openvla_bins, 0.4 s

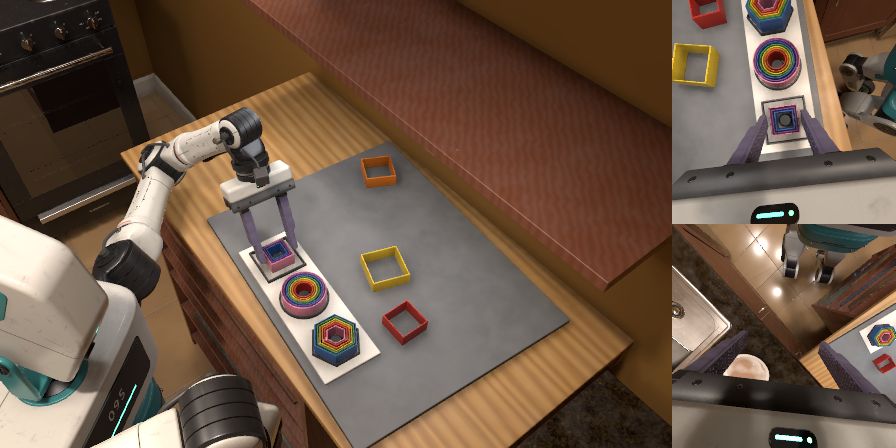R -90 330 692, 1 66 75, 21 -74 64, 128. L -118 49 1228, 20 85 49, -85 40 -34, 59. Base. Camera 1911, 0 -66 -75

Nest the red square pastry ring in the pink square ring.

128 128 128 128 128 128 255 155 133 107 128 127 127 138 128 128 128
